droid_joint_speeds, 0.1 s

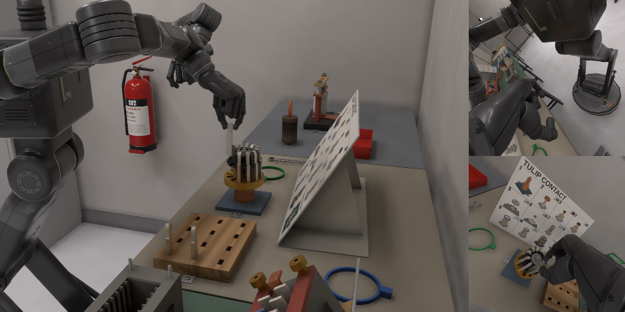R joints 111 26 -106 107 68 -83 100, 490 -80 1112, 2 0 -100, 96 -29 2, 4, tips 15 34 124, 16 60 125, 6 45 63, -10 43 56, -22 41 51. L joints 92 54 -75 108 129 -88 -62, 338 171 1152, 0 0 -100, 51 86 0, 30, tips 16 -16 107, 16 -78 108, 6 -43 74, -10 -40 66, -21 -39 59. Torso joints 377. Base. Camera 554 -1136 1430, -5 93 -36, 100 5 -1

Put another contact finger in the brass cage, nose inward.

[-0.02, 0.02, -0.01, 0.02, -0.03, 0.01, 0.01, 1.00, 0.000, 0.000, 0.000, 0.000, 0.000, 0.000, 0.000, 0.000, 0.000, 0.000, 0.000, 0.000, 0.000, 0.000, 0.000, 0.00, 0.00, 0.00, 0.00, 0.00, 0.00, 0.00, 0.69, 0.000, 0.000, 0.000, 0.000, 0.000, 0.000, 0.000, 0.000, 0.000, 0.000, 0.000, 0.000, 0.000, 0.000, 0.000, 0.000, 0.000, 0.000, 0.00]
